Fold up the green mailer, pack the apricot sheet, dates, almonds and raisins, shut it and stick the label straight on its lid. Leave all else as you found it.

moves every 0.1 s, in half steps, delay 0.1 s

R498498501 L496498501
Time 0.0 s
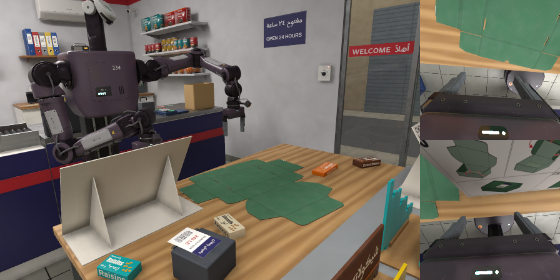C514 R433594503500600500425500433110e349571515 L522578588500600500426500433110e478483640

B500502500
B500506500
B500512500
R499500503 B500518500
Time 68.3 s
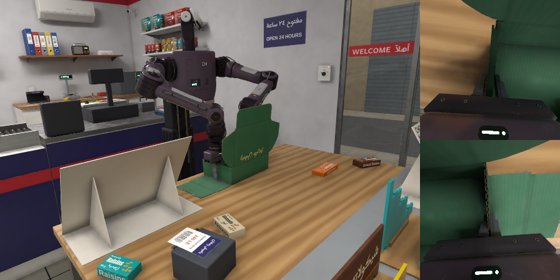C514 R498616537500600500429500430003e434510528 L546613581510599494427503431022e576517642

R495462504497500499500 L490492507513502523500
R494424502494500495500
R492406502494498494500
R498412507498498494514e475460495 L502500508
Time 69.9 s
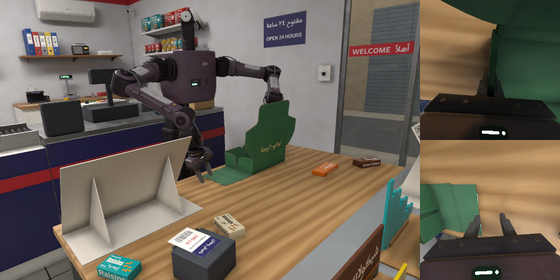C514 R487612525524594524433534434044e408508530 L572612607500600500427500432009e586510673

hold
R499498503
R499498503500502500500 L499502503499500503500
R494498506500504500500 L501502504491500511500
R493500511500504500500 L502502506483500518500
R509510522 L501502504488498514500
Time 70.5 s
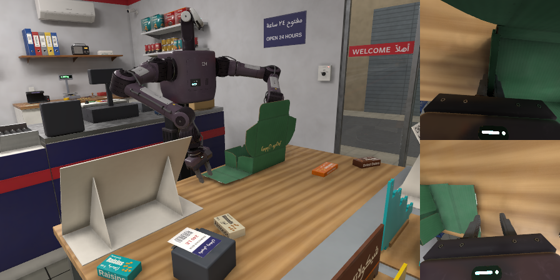C514 R486612526525594523432534435044e408508530 L572612608497600497426495432009e586510676

R527516533 L501502502
R530500530
R529472525 L498502501500500500500
R535438533503500497500e507480496 L496502499505500496500
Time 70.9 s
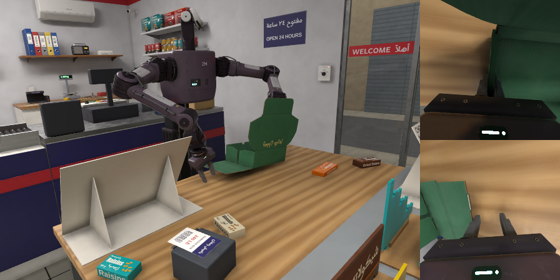C514 R491612531525594523431534435043e410509529 L573612608491599492427488432009e586510680

R547414550506500494516e509476495 L491502497508502493500
R556418558506500492500e518480492 L490502495508502493500
R561436561506500492531 L490502495506502494500e500502466
R561456561506498494500 L492502496503502497500
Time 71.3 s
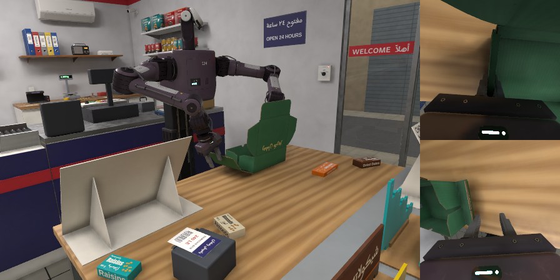C514 R500598540529592526433538437043e411505529 L573612608498600498427498432009e586510675

R560474559506498494500
R556494560506500494500
R553508555508500493500
R543524543508500491500
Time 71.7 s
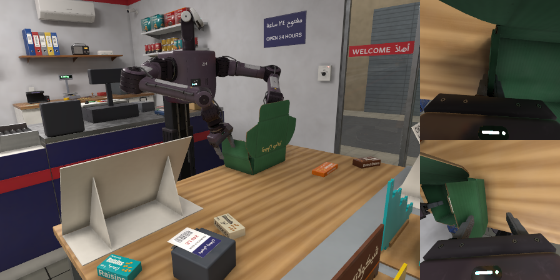C514 R513592552533590530435544439074e419506527 L573612608500600500427500432009e586510673

R534536534508500491494 L495502497500500500500
R531532532508500491500
R531524532505500494486
R530516530495500504500
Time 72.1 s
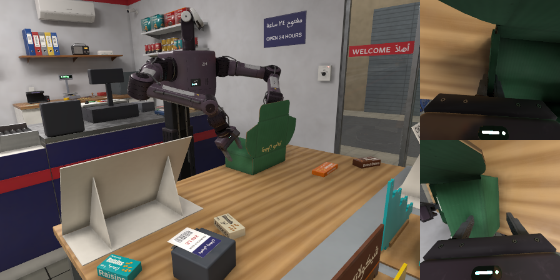C514 R524598562540584536439554442063e427513528 L573612608500600500427501432009e586510672

R528512529485500513500
R522514524478500524500e595488508
R510518513472500532500
R503520503468500533500
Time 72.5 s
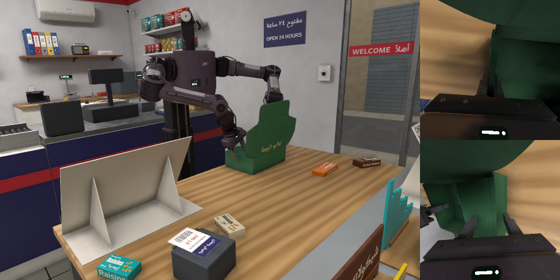C514 R529601567531591529434542438060e439513529 L573612608500600500427501432009e586510672

R500524500470500530500
R497528499472500530500
R497528497475500527460
R489524491483500518460
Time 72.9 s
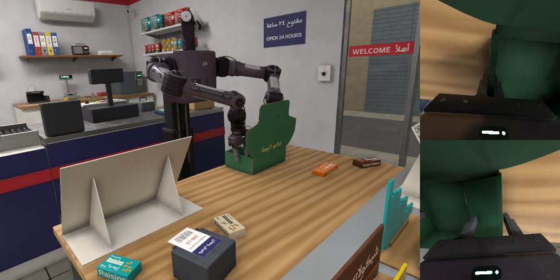C514 R530606567509599508428512432061e460511535 L573612608500600500427500432009e586510672

R480518483490500509460
R474518479490500509500
R478518482487500512500
R486510490490500509460
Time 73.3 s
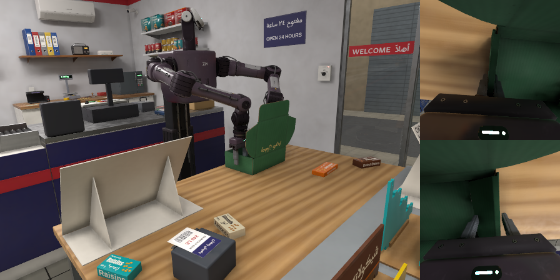C514 R526611564497600497427496432039e468512539 L572612607500600500427500432009e586510672

R494502495495500504469
hold
R495504497499500503500
R492504496506500494500
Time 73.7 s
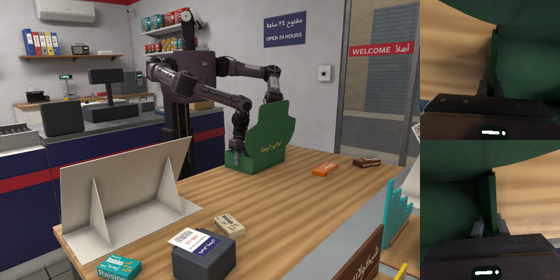C514 R526611564496600496427494432027e468512539 L572612607500600500427500432009e586510672

R492504496514500483500e451500471
R493504498517500480500
R499504503517500482500
R499504503513498488500
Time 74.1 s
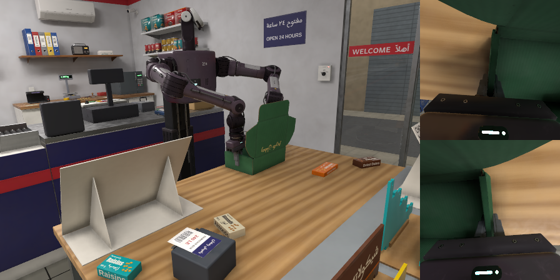C514 R525611563508599507427511432014e456513533 L572612607500600500427500432009e586510672

R499504503506498494500
R498504501499500503500 L499502503
R496504501492500509500
R496504501491500511500
